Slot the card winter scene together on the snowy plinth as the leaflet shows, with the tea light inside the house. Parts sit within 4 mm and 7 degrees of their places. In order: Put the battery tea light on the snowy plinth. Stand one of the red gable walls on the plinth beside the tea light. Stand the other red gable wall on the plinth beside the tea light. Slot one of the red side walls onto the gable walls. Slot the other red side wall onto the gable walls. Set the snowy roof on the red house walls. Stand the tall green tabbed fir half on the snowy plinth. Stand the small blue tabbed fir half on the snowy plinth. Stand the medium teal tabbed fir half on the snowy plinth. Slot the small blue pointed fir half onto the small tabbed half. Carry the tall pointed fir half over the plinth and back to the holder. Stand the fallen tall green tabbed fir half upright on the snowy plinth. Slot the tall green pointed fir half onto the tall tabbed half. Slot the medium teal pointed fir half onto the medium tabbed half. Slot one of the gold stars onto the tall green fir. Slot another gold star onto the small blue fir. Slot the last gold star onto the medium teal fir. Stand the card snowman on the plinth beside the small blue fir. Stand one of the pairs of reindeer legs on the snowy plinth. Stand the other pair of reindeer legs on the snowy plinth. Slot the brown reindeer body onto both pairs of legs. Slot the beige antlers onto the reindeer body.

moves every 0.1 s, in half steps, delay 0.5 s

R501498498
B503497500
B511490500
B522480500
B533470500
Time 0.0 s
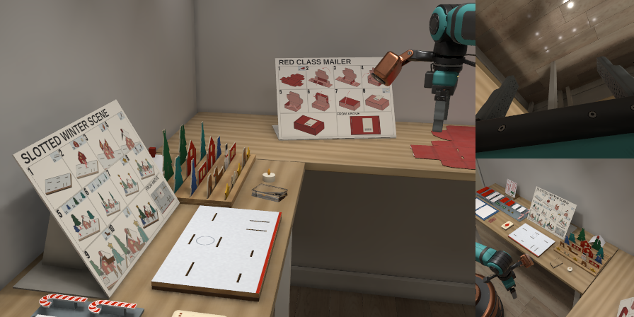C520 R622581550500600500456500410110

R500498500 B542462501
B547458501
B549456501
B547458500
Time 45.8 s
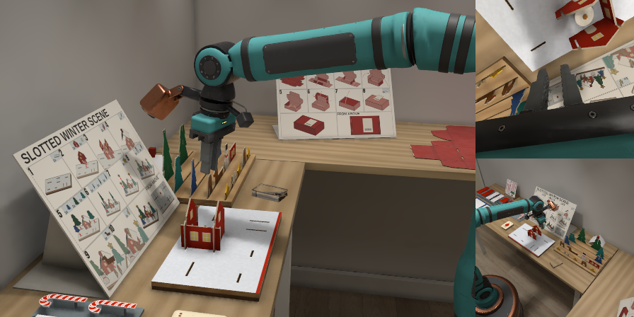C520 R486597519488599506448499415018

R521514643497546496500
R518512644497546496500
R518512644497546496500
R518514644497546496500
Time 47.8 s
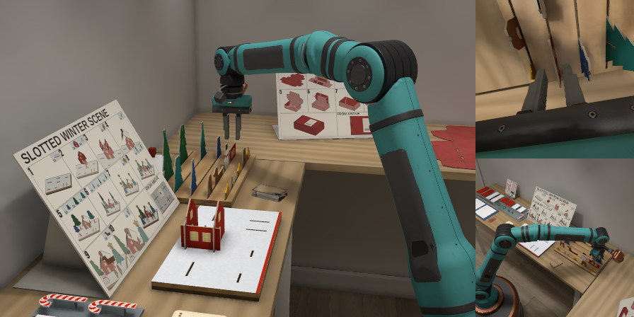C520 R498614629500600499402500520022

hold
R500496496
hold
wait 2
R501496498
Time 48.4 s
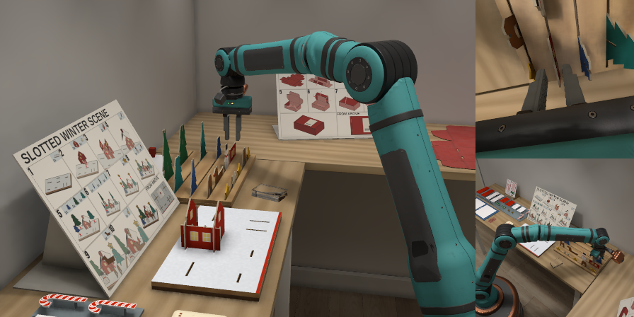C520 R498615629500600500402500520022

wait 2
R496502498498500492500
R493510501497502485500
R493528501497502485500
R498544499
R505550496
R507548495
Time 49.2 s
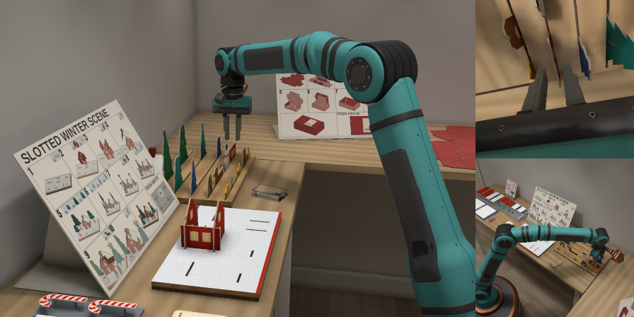C520 R498615629500600500402500520022

R505534496
hold
R501502498
R501496498500500500478
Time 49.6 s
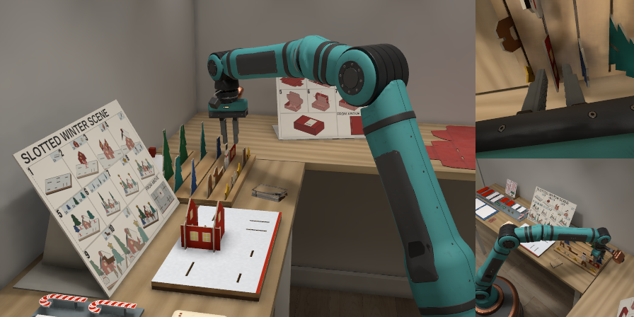C520 R497619629507600498402507521022

hold
hold
hold
hold
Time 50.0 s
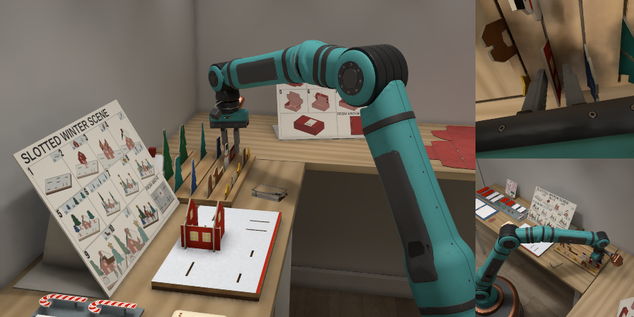C520 R498626629507600498402507521022

hold
R501470498
R501440498
R499402493500498500500
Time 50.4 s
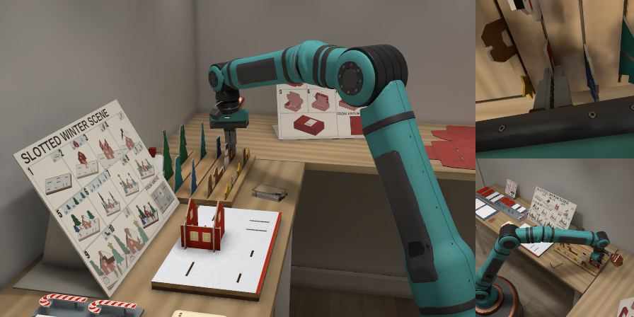C520 R498625629507600498402508520002

R500380484500494500500
R496374461500486500500
R495380438500478500500
R490402408501468503500
R488422387501460503500
R488448375501456503500
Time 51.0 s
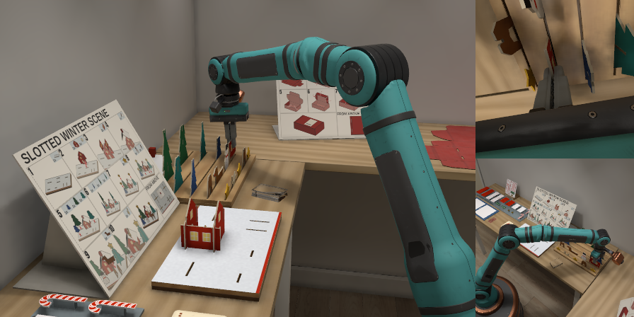C520 R498620629507600498402508521002

R486464370499452502500
R487482368499452502500
R485490367498452504500
R487498368498454504500
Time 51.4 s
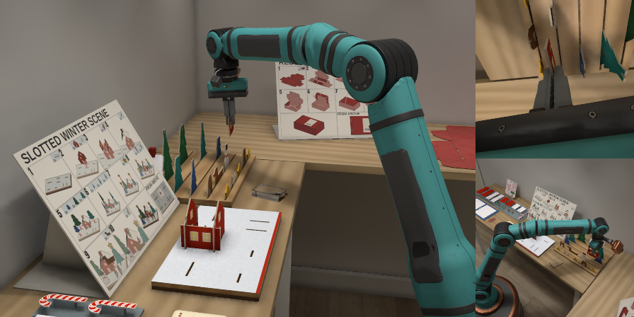C520 R497599621507600499401507510002

R485502367498454504500
R486506365499452502500
R486508365499452502500
R488510366498452504500
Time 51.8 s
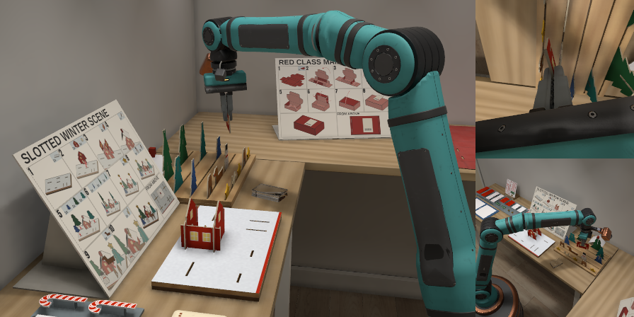C520 R495592600506600501402506483002

R487510368496452503500
R487510368496452503500
R485510367496454503500
R485512367496454503500
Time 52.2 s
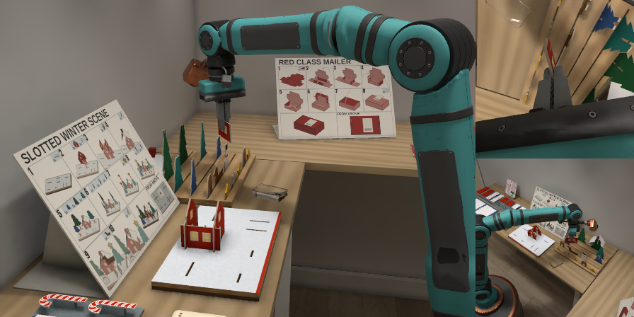C520 R493593578504600502410505457002

R485512367496454503500
R486512365497452501500
R488514366497452501500
R487516368496452503500
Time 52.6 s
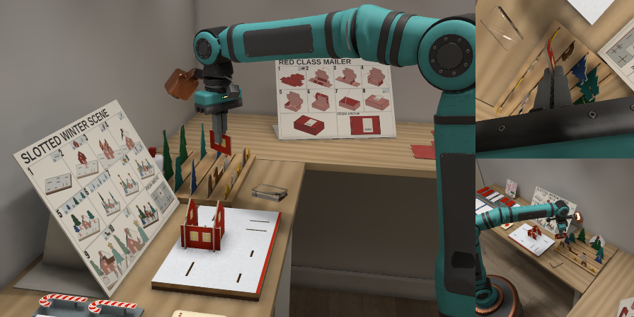C520 R491595556503600502426504433002

R488520371496454503500
R487524384496460503500
R490526404497466501500
R494520440
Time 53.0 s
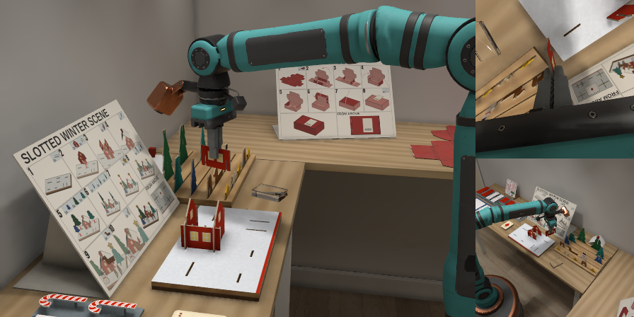C520 R489597534502600502446502416002

R498512470497490501500
R500502491
hold
R502496501500500500500
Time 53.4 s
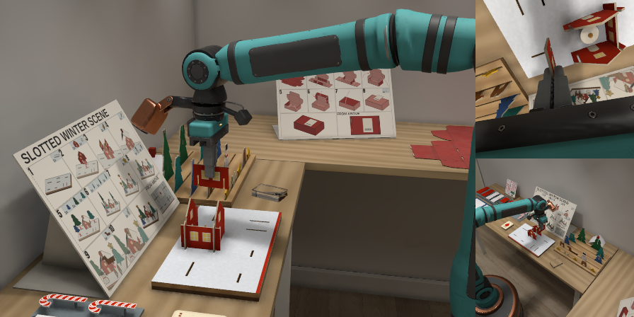C520 R487600515501600501468501405002

hold
R502504501
R502514501
R502522501499500502500
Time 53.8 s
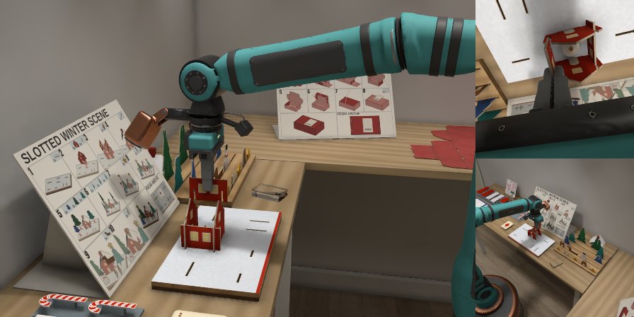C520 R486604505500600500480500402002

R502524501
R502528501
R502536501
R503548499
R501558498
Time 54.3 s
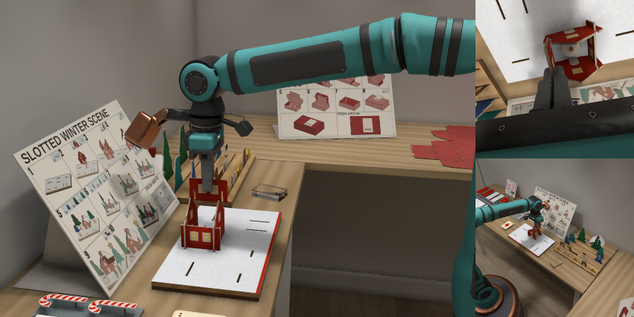C520 R486604505500600500480500402002

R501562498
R500558500
R502544501
R502524501
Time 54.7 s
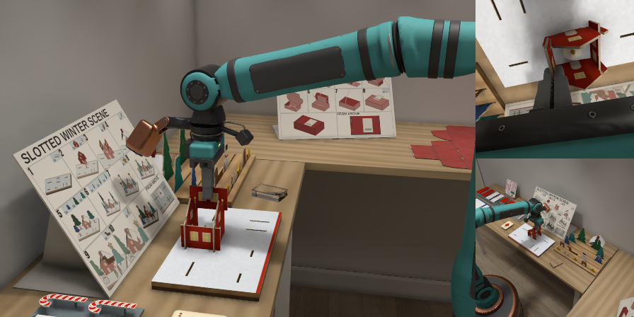C520 R486608505500600499480499402002

hold
hold
hold
hold
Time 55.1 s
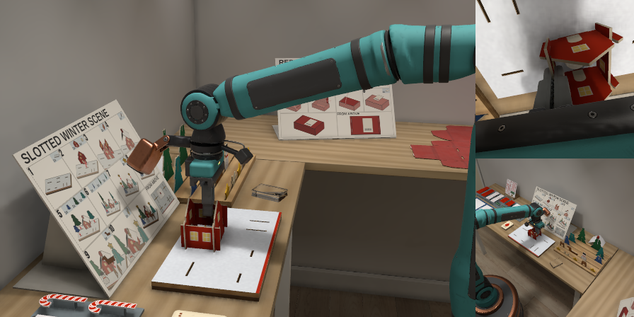C520 R486619505500600499480499402002

hold
hold
R502498501
hold
hold
R502498501500500500516
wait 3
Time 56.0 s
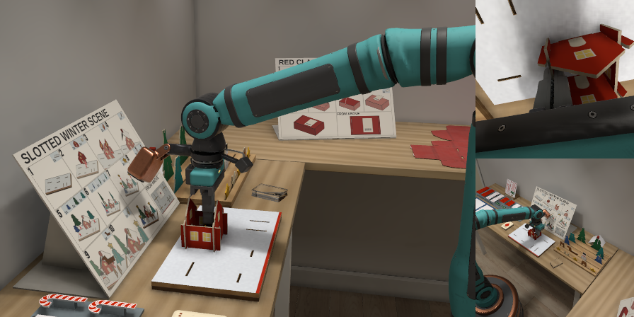C520 R486623506500600499480499402002

hold
hold
R503472504500498500500
R506442514500494500500
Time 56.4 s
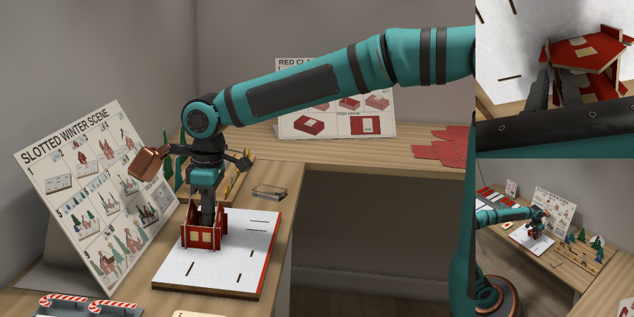C520 R486623506500600499480499402018

R512414541500484500500
R519404569500474500500
R521414600500464500500
R522430621500456500500
R518450632501452498500
R513466636501450498500
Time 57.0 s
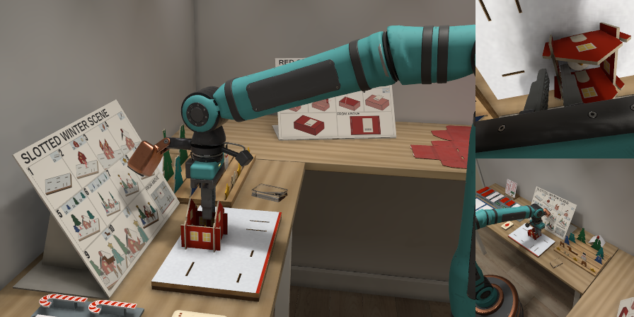C520 R486618507500600499482499402018

R504478636501450498500
R498484635502450501500
R489490635502450501500
R481494633502452501522
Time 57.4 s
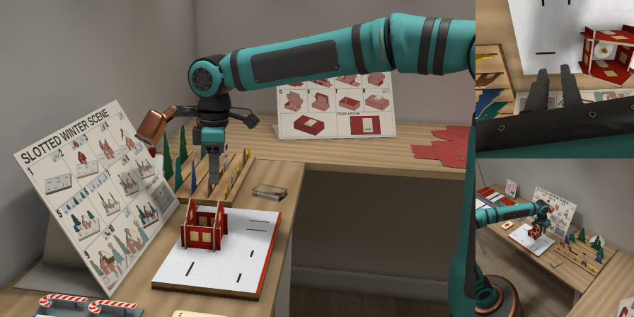C520 R489604523499600499502499400018

R470496632501452498500
R460498630501450498500
R451498626503450499500
R444498622502450501500
